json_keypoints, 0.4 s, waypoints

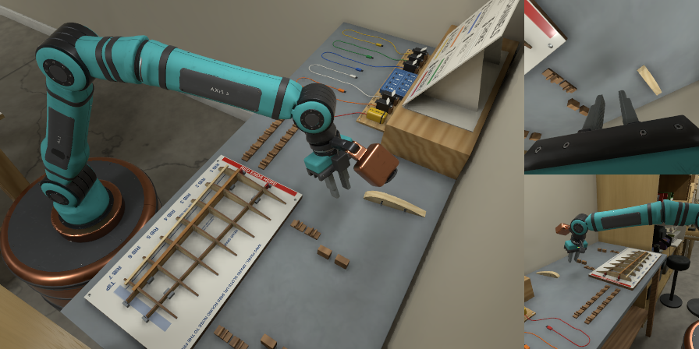R 965 -31 91, 36 -15 -92, 59 80 10, 26. Camera 953 -601 823, -19 60 -77, 97 26 -4
{"arm": {"points": [921.5, -12.7, 201.2, 951.6, -49.5, 88.7, 978.9, -12.8, 93.4]}}

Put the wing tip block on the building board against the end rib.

{"arm": {"points": [1025.9, 23.2, 179.8, 1080.3, -11.0, 75.9, 1090.4, 33.8, 76.5]}}
